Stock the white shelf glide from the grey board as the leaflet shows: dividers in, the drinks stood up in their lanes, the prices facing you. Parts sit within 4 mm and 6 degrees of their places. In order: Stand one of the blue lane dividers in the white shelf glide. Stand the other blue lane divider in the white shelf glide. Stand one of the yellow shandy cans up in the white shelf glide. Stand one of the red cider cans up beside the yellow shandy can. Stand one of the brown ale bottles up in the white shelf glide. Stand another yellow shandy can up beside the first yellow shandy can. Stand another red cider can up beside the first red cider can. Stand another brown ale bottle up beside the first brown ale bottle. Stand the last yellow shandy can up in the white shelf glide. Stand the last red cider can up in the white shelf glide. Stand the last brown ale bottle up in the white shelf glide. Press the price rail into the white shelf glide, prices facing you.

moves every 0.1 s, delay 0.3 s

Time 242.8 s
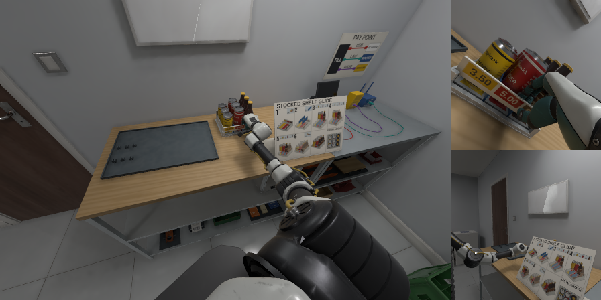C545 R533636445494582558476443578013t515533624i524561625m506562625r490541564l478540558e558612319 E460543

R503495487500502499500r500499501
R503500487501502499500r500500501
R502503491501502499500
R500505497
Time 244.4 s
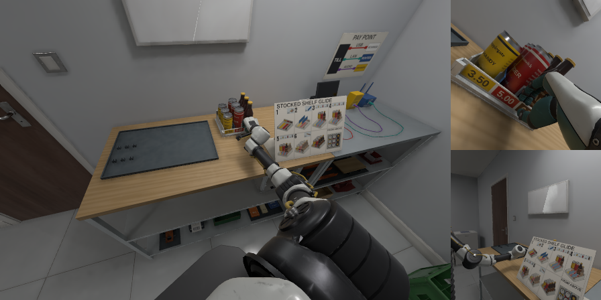C545 R533641443498581559478443579013t515533624i524561625m506561625r490540566l479540559e558614317 E460543

R502493492i499499500
R504486483t500493500i499506500m500507500
R505478476499500497500t500492500i500507500
R504476474497500494500m500506500
R503479478494500489500
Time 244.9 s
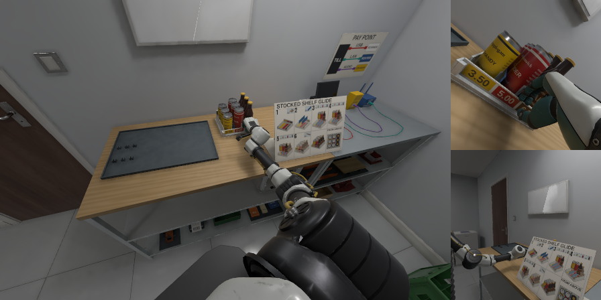C545 R534640442498581558478443579013t515533624i524561625m506561625r490540566l479540559e559614317 E460543

R504484484492501485500
R504487487491501483500
R504487488491500482500
R505487489491500482500
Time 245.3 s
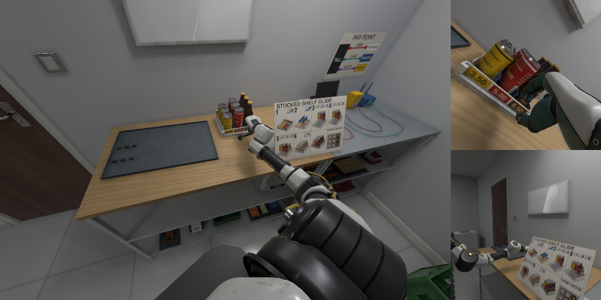C545 R536632433505583555474448581027t515526624i524568625m507568625r490540566l479540559e572609313 E460543

R505487488491501482500
R505487488492501482500
R505487488492501483500
R505487488491501483500
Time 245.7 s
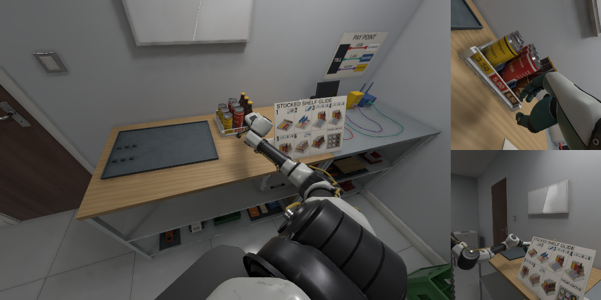C545 R539628427527585544463467587028t515525624i524568625m507568625r490540566l479540559e573606315 E460543

R505487488491501482500
R504488488491500482500
R505488488491500482500
R506488488492501482500
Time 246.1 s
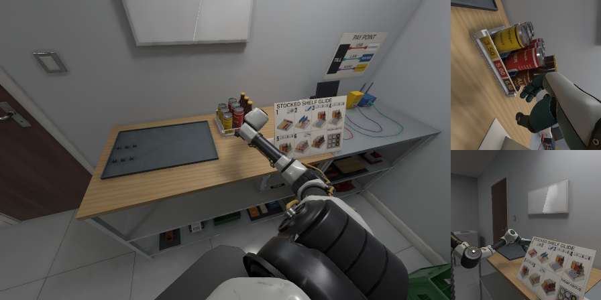C545 R542623422548581534459487590028t515525624i524568625m507568625r490540566l479540559e568607318 E460543

R505489488492501483500
R505489488492501483500
R506489487491501482500
R506489487491501482500
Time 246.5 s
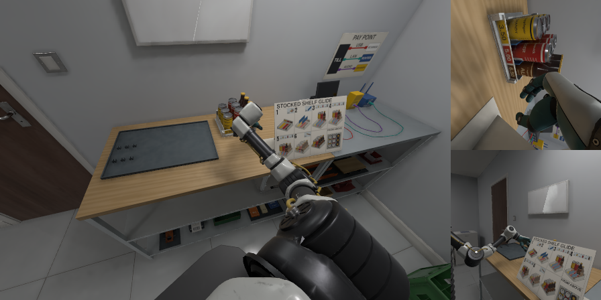C545 R545618417568569524459510591028t515525624i524568625m507568625r490540566l479540559e559610321 E460543

R506489488492501482500
R506489488492501483500
R506490488492501484500
R505491490494501487500
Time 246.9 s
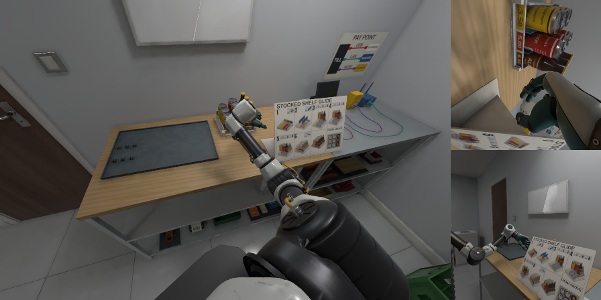C545 R549613411585550514466533588028t515525624i524568625m507568625r490540566l479540559e548613322 E460543

R503494492496500491500
R502495495498500495500
hold
hold
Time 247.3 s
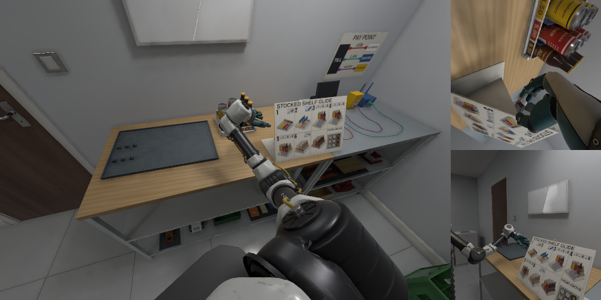C545 R551609408594534509474547584028t515525624i524568625m507568625r490540566l479540559e544614322 E460543

hold
hold
hold
R500499499
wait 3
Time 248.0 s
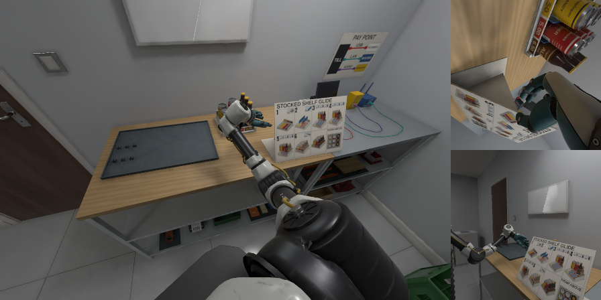C545 R552609407595530509477550583028t515525624i524568625m507568625r490540566l479540559e543614322 E460543

R508500499
R517502498
R523503498
R524504498500500500500
R522504498
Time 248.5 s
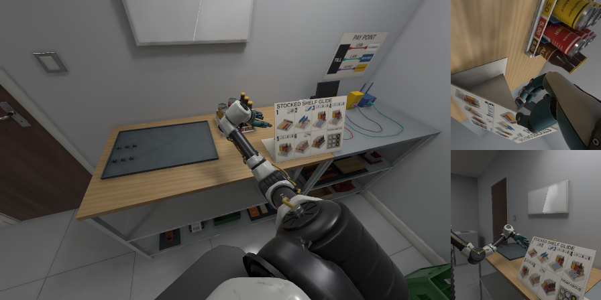C545 R553609407595530509477550583028t515525624i524568625m507568625r490540566l479540559e545614322 E460543

R518503498
R510501498
hold
hold
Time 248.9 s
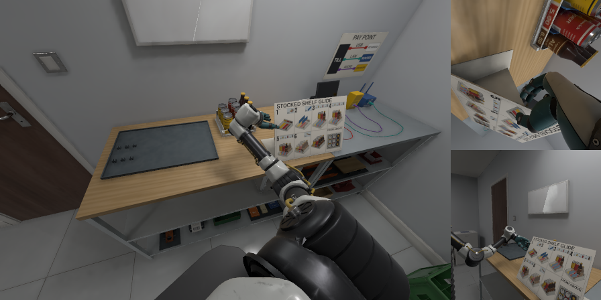C545 R563612407595530509477550583028t515525624i524568625m507568625r490540566l479540559e557612320 E460543

R499498499t500504500i500495500m500495500
hold
Ri500495500m500495500
Rt500503501i500495500m500495500
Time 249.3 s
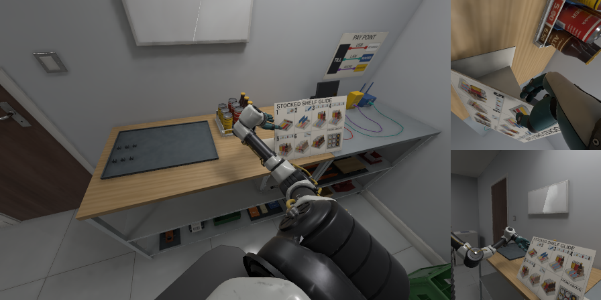C545 R565612407595530509477550583028t515525624i524568625m507568625r490540566l479540559e561610320 E460543

Ri500495500m500495500
Rt500504500i500494500m500495500
Rt500506500i500494500m500495500
Rt500506500i500494500m500495500
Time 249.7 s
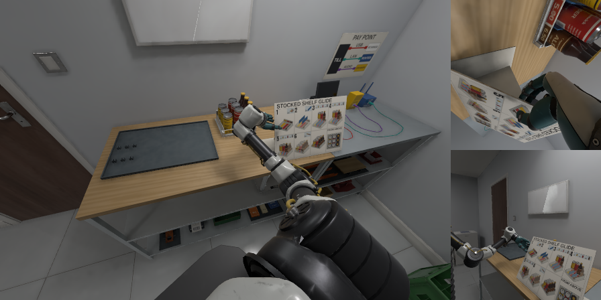C545 R565612407595530509477550583016t515530624i524561626m507561625r490540566l479540559e561610320 E460543

Rt500505500i500497500m500495500
Rt500506500i500500499m500495500
Rt500506500
Rt500502499i499498499m500498499
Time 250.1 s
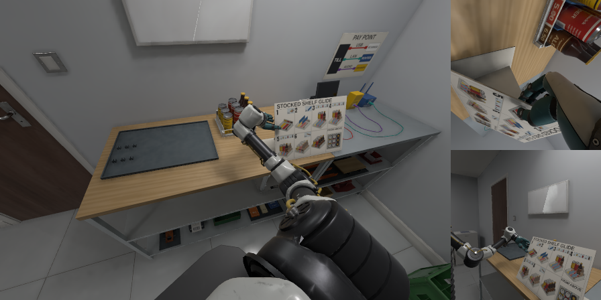C545 R565612407595530509477550583004t515536625i524555626m507555626r490540566l479540559e561610320 E460543

Rt500507497i499495499m499496497r500500499l500500499
Rt501512495i498493498m499493496r500500497l500500497
Rt501515495i498493498m499492496
Rr500500497l501500497
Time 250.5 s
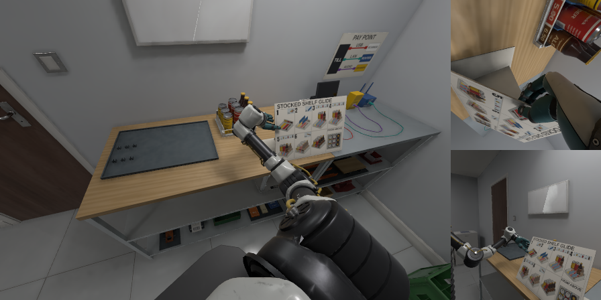C545 R565612407595530509477550583001t515538625i524554625m507553626r490540566l479540559e561611320 E460543

Rr500500497l501501498
Rl501501498
Rr500500497l500500498
hold
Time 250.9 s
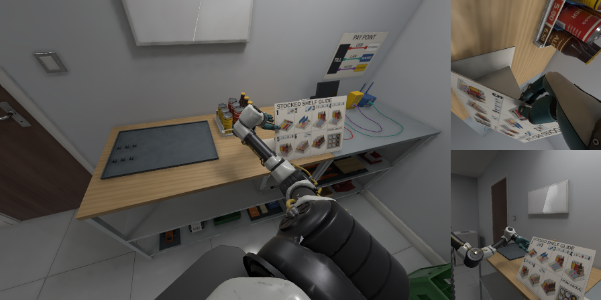C545 R565612407595530509477550583000t515539624i523553625m506553626r490540562l479540556e561610320 E460543

R494498497r500501497l500500498
R485498495
R475498492
R469498490r499501498l500501499
R467498490
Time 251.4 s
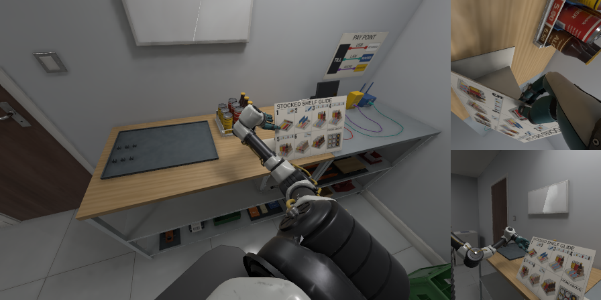C545 R565612406595530509477550583000t515539625i523553625m506553626r490540559l479540553e560611320 E460543

R467498490
R467498490r500502499l500501499
R468498490
R468498490
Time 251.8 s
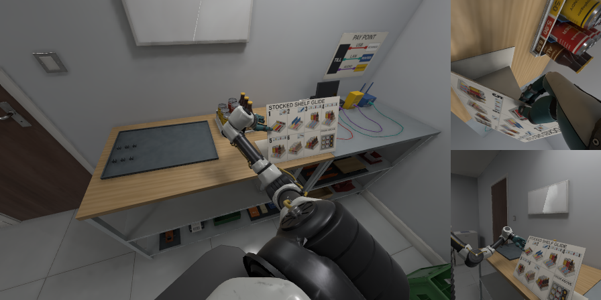C545 R553612403595530509476550583000t515539625i523553625m506553626r490542556l478541552e548616319 E460543

R468498489
R467498489
R468498490
R468498490
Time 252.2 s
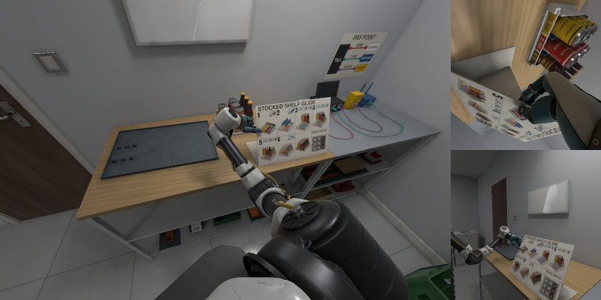C545 R540612400595530509477550583000t515539625i523553625m506553626r490543556l478542551e533620317 E460543

R468498489
R470498490
R473498491
R480498493
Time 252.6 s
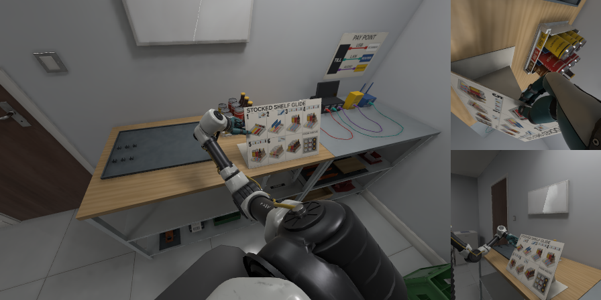C545 R527612396595530509477550583000t515539625i523553625m506553626r490543556l478542551e520621315 E460543

hold
hold
hold
hold
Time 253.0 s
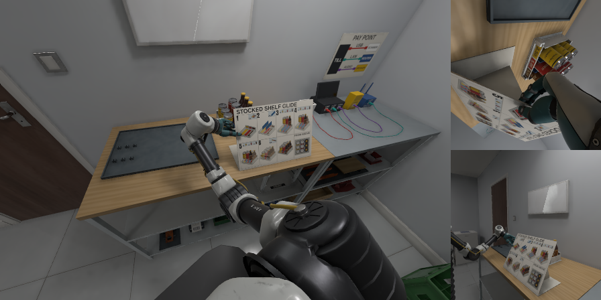C545 R516612393595530509477550583000t515539625i523553625m506553626r490543556l478542551e509621312 E460543

Rt501510496i500495498m499494497
Rt500503499i500498499m500498499
Rt500499500i500501500m500501500
Rt500497500i500503500m500503500
Rt500495500i500505500m500505500
Rt500489500i499512500m500513500r500498504l500498503
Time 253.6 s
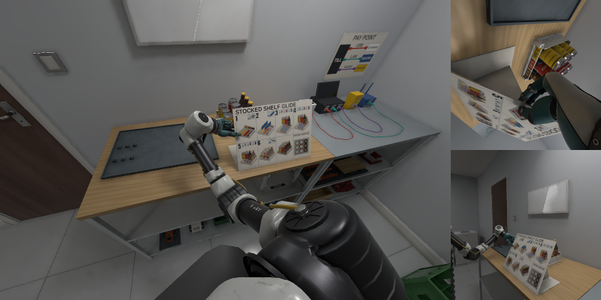C545 R515612393595530509477550583000t515538625i524553625m506553626r490543556l478542551e509621312 E460543

Rt500492500i500510500m500510500l500499503
Rr500498507l501498505
Rr500500504l501499503
Rr500500502l500500502
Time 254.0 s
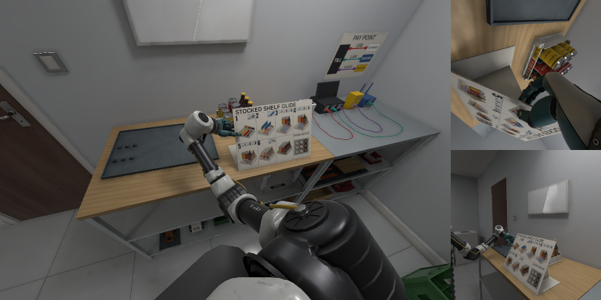C545 R515612393595530509477550583016t515530625i523562625m506562626r490542558l478541552e509621312 E460543

R498497498r500500502l500500502
R491495498
R484493497r500500502l500500502
R477491496r500500502
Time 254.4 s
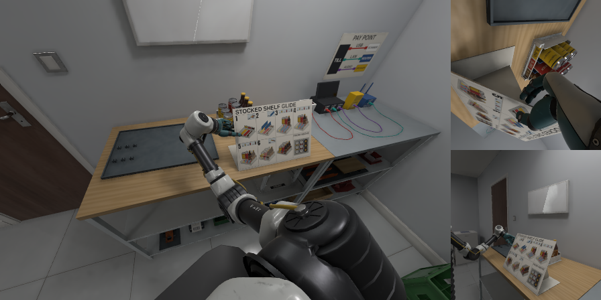C545 R515612393595530509477550583023t515528625i523565625m506566626r490541563l478540557e509621312 E460543

R475490495t500495500i500506500m500506500
R473488491t500483500i500518500m500518500r500499501
R473486486t500482500i500517500m500517500l501499501
R473484483
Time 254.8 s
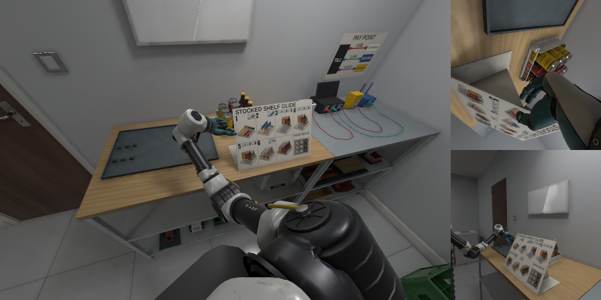C545 R508610392595530509477550583023t515528625i523566625m506566626r490541565l478540558e503619311 E460543

R474484482i500504500
R478486484
R484490488
R492494493
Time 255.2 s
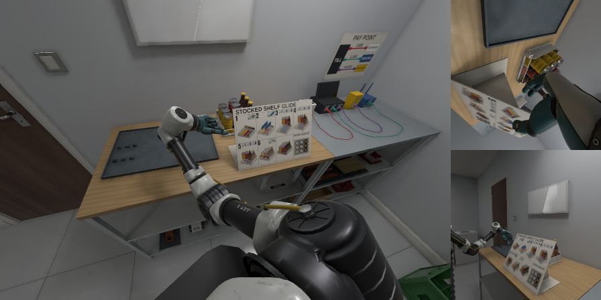C545 R497605387595530509477550583058t515510625i523583625m506584626r490540566l479539559e494616309 E460543

hold
hold
R500498499
hold
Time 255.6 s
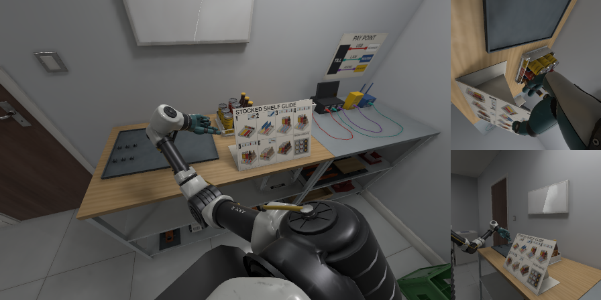C545 R491602383595530509477550583060t515509625i524584625m506584626r490540566l479539559e488613306 E460543

hold
hold
hold
hold
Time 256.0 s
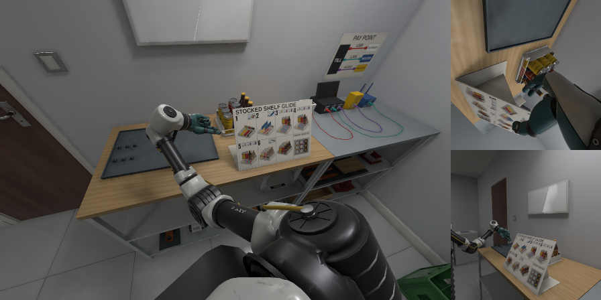C545 R491602383595530509477550583060t515509625i524584625m506584626r490540566l479539559e488613306 E460543

hold
hold
hold
hold
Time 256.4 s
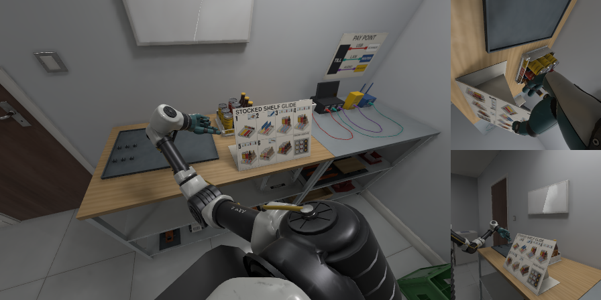C545 R491602383595530509477550583060t515509625i524584625m506584626r490540566l479539559e487613306 E460543

done
